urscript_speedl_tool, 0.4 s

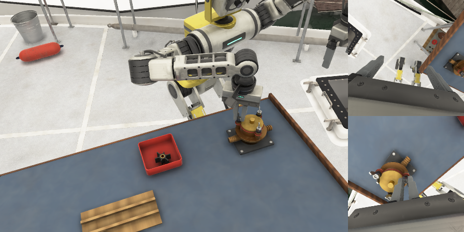R 155 700 657, 0 100 0, -94 0 33, 12. L 488 601 804, 0 100 0, -83 0 -56, 110. Base. Camera 1642, -6 72 69, 100 8 0

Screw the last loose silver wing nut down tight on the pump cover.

speedl(in_tool([0.000, 0.000, 0.000, -0.01, 0.00, 0.69]), a=5) # right
rq_move(255) # right
speedl(in_tool([0.000, 0.000, 0.000, 0.00, 0.00, 0.00]), a=5) # left
rq_move(0) # left
set_base([0.000, 0.000, 0.000])
